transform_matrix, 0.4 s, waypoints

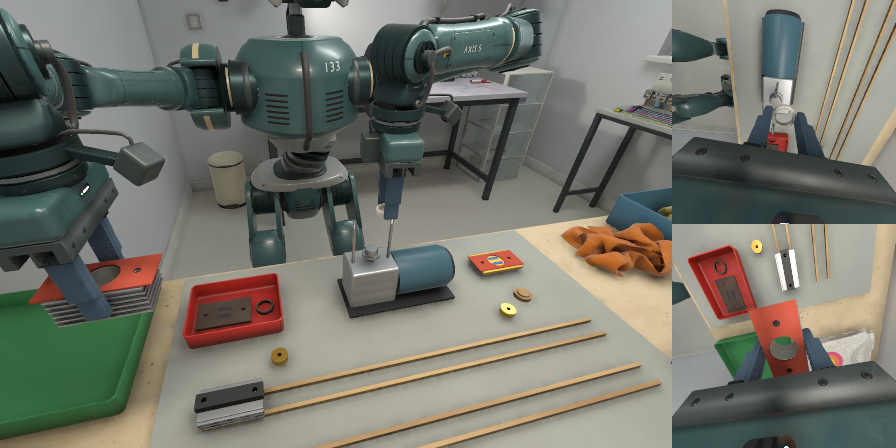R 586 -279 1042, 0 2 -100, 100 0 0, 49. L 467 72 1024, 0 1 -100, 99 -13 0, 32. Base. Camera 869 -106 1279, -81 19 -56, 23 97 0
right matrix: -0.001 1.000 0.001 0.586 1.000 0.000 0.022 -0.279 0.022 0.001 -1.000 1.042; gripper: 0.049
left matrix: 0.129 0.992 0.001 0.467 0.992 -0.129 0.009 0.072 0.009 0.000 -1.000 1.024; gripper: 0.032
base: 0.000 0.000 0.000

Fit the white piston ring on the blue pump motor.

right matrix: -0.001 1.000 0.002 0.586 1.000 0.000 0.022 -0.279 0.022 0.002 -1.000 1.044; gripper: 0.034
left matrix: -0.006 1.000 0.004 0.452 1.000 0.006 0.006 0.047 0.006 0.004 -1.000 1.028; gripper: 0.024
